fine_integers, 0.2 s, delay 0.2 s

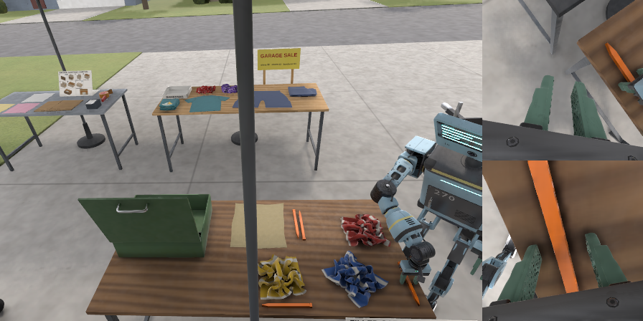R 538 12 15, 1 0 -100, 71 -71 0, 50. L 487 201 212, 48 0 -88, -3 -100 -1, 21. Base. Camera 1609 136 1265, -53 -63 -56, -74 67 -5
53839,1233,1529,-29012,-12033,-131,4961,48658,20133,21224,-30412,520,-7686,2108,0,0,0

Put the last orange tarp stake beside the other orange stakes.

53829,1240,1512,-29008,-12036,-129,3383,48654,20135,21221,-30410,521,-7685,2108,-1,0,0
